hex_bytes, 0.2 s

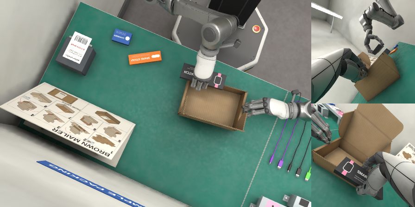R 178 1297 281, 0 100 0, -28 0 -96, 53, tips 13 15 134, 25 84 135, 7 84 135, -11 84 131. L 350 1333 159, -80 58 -13, 60 78 -20, 0, tips 18 -48 133, 25 -62 137, 7 -57 135, -11 -52 132. Base. Camera 1414, 0 99 14, 100 0 0

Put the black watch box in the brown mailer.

95492B824800800800A0D7FA80080C800800800800800800800800800800800800800800800FFF800800800800800800800800800800800800800800800
